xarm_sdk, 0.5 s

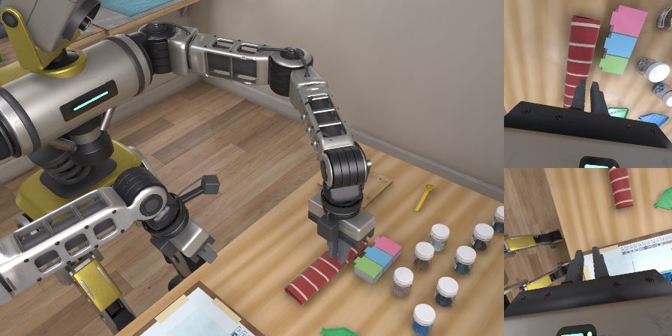R 390 -26 125, 5 37 -93, 99 -14 0, 18. L 555 152 61, 0 -1 -100, 99 -13 0, 11. Base. Camera 828 -339 727, -54 56 -63, 77 64 -9
right.set_servo_cartesian([390.1, -26.4, 124.7, -179.9, -22.1, 82.1])
right.set_gripper_position(137)
left.set_servo_cartesian([555.0, 151.7, 60.9, 180.0, 0.6, 82.5])
left.set_gripper_position(85)
base.move(0.0, 0.0, 0.0)

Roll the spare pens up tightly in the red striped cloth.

right.set_servo_cartesian([389.9, -25.9, 125.0, -179.9, -22.0, 82.1])
left.set_servo_cartesian([517.9, 249.3, 98.4, 179.9, 10.8, 82.5])
left.set_gripper_position(108)
base.move(-0.2, 0.0, 0.0)
